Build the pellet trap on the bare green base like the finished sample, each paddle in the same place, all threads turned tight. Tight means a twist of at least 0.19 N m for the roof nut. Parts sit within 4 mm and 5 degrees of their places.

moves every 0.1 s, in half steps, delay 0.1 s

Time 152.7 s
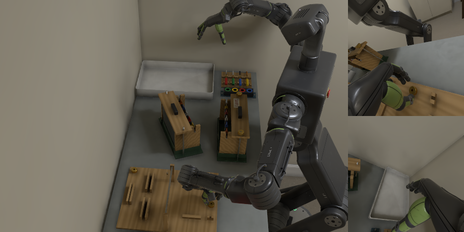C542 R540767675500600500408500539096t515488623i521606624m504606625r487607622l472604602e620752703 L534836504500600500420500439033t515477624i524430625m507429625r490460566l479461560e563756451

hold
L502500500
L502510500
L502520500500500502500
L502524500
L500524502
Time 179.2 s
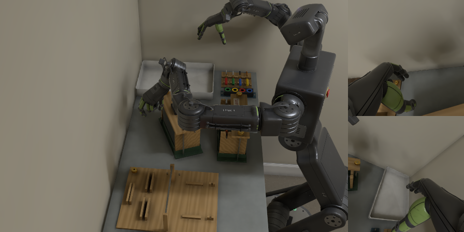C542 R540767675500600500408500539096t515488623i521606624m504606625r487607622l472604602e620753703 L473806592500600500592500539056t515489624i524417625m506418626r490459565l478461559e513753530

L468546412500528500500
L469548414500530500500
L469548416500528500500
L471552417500528500500
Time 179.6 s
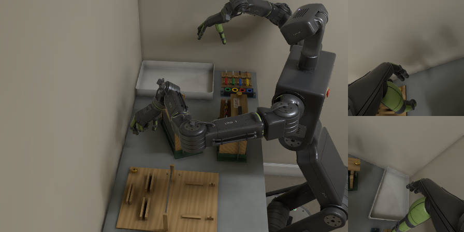C542 R540767675500600500408500539096t515488623i521606624m504606625r487607622l472604602e620752703 L467816574500600499598500518056t515489624i524417625m506418626r490459565l478461559e515757508

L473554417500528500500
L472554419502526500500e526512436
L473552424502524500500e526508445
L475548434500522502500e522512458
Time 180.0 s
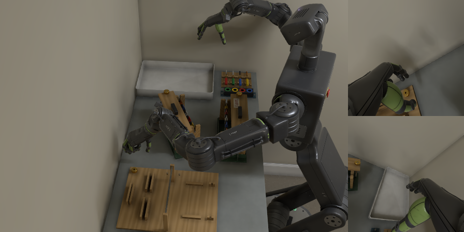C542 R540767675500600500408500539096t515488623i521606624m504606625r487607622l472604602e620752703 L460828556500600499600500498056t515489624i524417625m506418626r490459565l478461559e521761492

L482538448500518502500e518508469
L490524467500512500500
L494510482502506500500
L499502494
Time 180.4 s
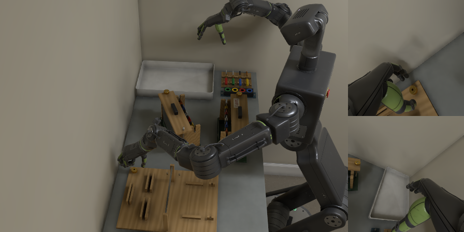C542 R540767675500600500408500539096t515488623i521606624m504606625r487607622l472604602e620752703 L457836547500600499599500486056t515489624i524417625m506418626r490459565l478461559e524763485

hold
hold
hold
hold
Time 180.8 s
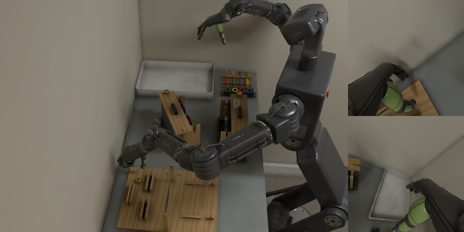C542 R540767675500600500408500539096t515488623i521606624m504606625r487607622l472604602e620752703 L457836546500600500599500486056t515489624i524417625m506418626r490459565l478461559e525763484

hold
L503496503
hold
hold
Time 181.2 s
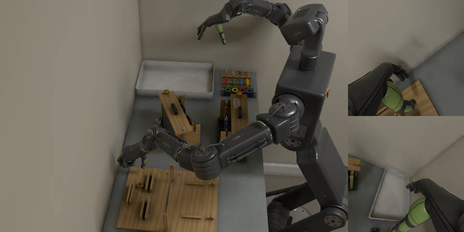C542 R540767675500600500408500539096t515488623i521606624m504606625r487607622l472604602e620752703 L457836547500600500599500486056t515489624i524417625m506418626r490459565l478461559e525763484

hold
L503498497500506500500t500491501i500508500m500509500
L504498493500514500500t500497500i500501500m500501499
L506498485500526500500t501492500i500504500m500504499r500500499l501500499
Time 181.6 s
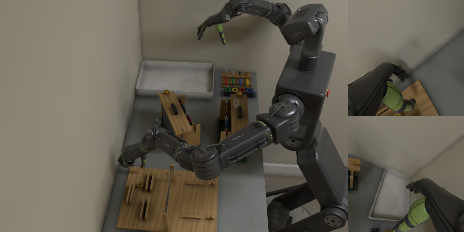C542 R540767675500600500408500539096t515488623i521606624m504606625r487607622l472604602e620752703 L457836546500600500599500483049t515485625i524421625m506422626r490459565l478461559e525763484

L509498480500538500500t500496500i500505500m500505500r500500501l501500500
L512498474500548500500i500505500m500504500
L515498471500554500500t500497500i500505500m500504500l500500501e517480473
L513496470500556500500t500499500i500501500m500501500
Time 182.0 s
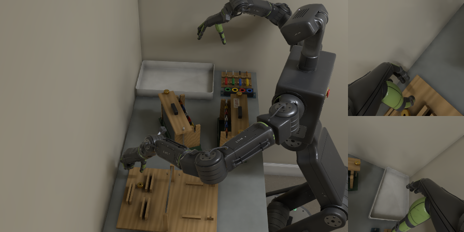C542 R540767675500600500408500539096t515488623i521606624m504606625r487607622l472604602e620752703 L459836542500600500589500455040t515480625i524426625m506426625r490459566l479461559e528761479

L511496472500554500500t500493498i500504499m500504499r500500499l500500499
L511498472500554500500t500497500i500503500m500503500r499500500l500499500
L513498470500556500500t500495499i500503499r500500499l500500499e513524489
L516498469500560500500t500500501i500501500l500500501e507532496
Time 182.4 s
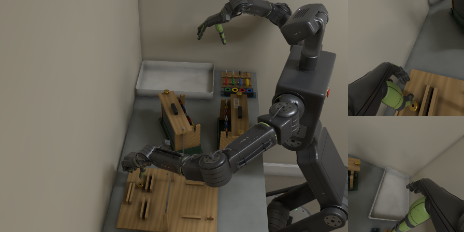C542 R540767675500600500408500539096t515488623i521606624m504606625r487607622l472604602e620752703 L461836535500600499565499424032t515476624i524429625m506429625r490459566l479461559e531760475

L516500469500562500500t500501500r500501500
L513496472501558502500t500497500i500501501m500502500l501500500
L511496478501548502500t500501500i500500501m501500500r500500501
L510498486500534500500
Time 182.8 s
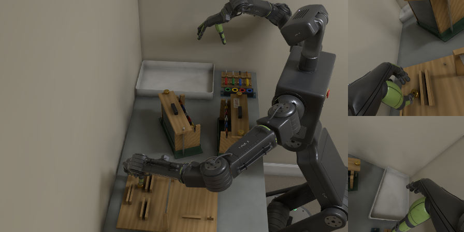C542 R540767675500600500408500539096t515488623i521606624m504606625r487607622l472604602e620752703 L463836529499600500527500404029t515474624i524430625m506430625r490460566l479461560e532765475

L506498493500522500500
L503498495500512500500
L503498497498506500500m499500500
L502498499
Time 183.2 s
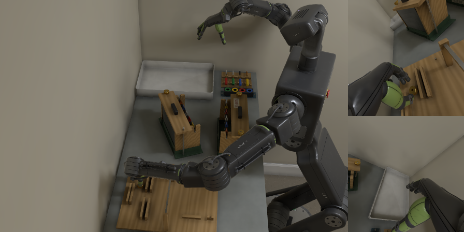C542 R540767675500600500408500539096t515488623i521606624m504606625r487607622l472604602e620752703 L464836527499600500513500401031t515476624i524430626m507429625r490460566l479461559e531767477

hold
hold
L502510500
L501522502
L501526502
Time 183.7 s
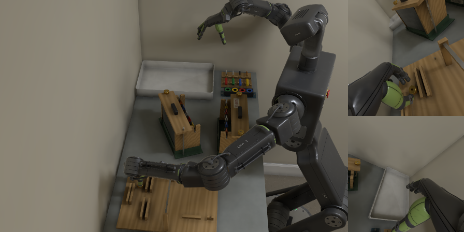C542 R540767675500600500408500539096t515488623i521606624m504606625r487607622l472604602e620752703 L464837527500600499513499401031t515476624i524430626m506429625r490460566l479461559e530767477

L502522500
L502516500
L502510500
L502504500
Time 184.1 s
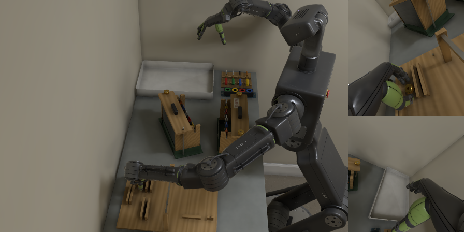C542 R540767675500600500408500539096t515488623i521606624m504606625r487607622l472604602e620752703 L464843527500600499513499401031t515476624i524430626m506429625r490460566l479461559e530770479

hold
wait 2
Lt500496500i500507499m500504500
hold
Lm500504500
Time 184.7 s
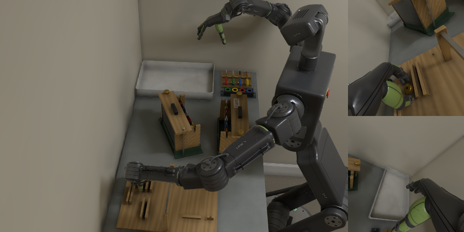C542 R540767675500600500408500539096t515488623i521606624m504606625r487607622l472604602e620752703 L464843527500600499513499401030t515476624i524431626m506430625r490460566l479461559e530770479

Lt500497500i500504500m500504500
Lt500497500i500504500m500504500
Lt500497500m500504500
Lt500501500i500499500m500505500
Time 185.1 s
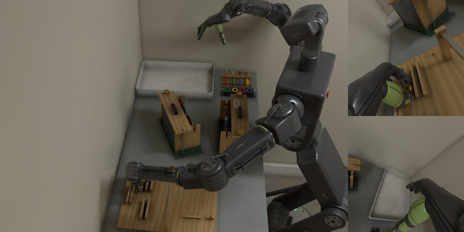C542 R540767675500600500408500539096t515488623i521606624m504606625r487607622l472604602e620752703 L464843527500600499513499401020t515472624i524437625m506436625r490460566l479461559e530770479

hold
Lt501493498i499503499m500501499r500500499
Lt501486497i499507499m500502498r500500497l500500498
L502490500t501490498i499505499m500501499l500500497
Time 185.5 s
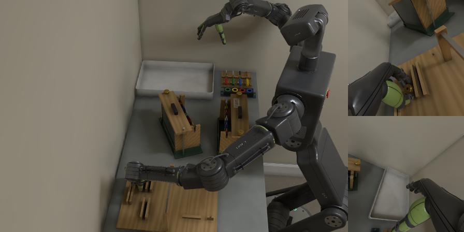C542 R540767675500600500408500539096t515488623i521606624m504606625r487607622l472604602e620752703 L464843527500600499513499401020t515473624i524437625m506438625r490460566l479461559e530770479

L502476500t500491498i499505499m500504499r500500497
L511458507500498500500t501490498i499506498m500505498r500500497l501500497
L524440520500492500500t501489497m500506497r500500497
L537428536500488500500t501488497i499508498r500500497l500499498e518460467
